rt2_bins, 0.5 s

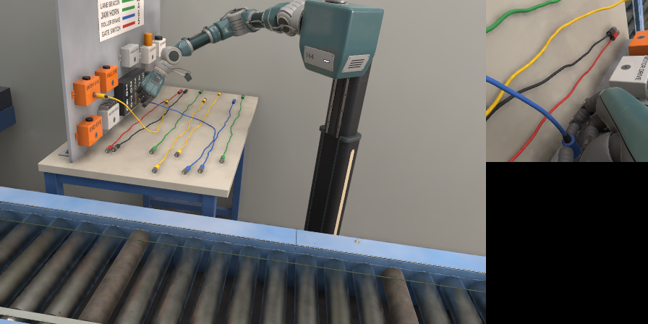R 448 -568 912, 28 -51 -81, 63 74 -24, 2, tips 17 35 106, 18 58 108, 6 45 62, -10 44 56, -22 42 51. Base. Camera 1139 988 1486, -56 -71 -43, -81 58 9

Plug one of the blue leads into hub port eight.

0 127 127 127 129 130 127 255 129 128 128 128 128 128 128 128 128 128 128 128 128 128 128 128 128 128
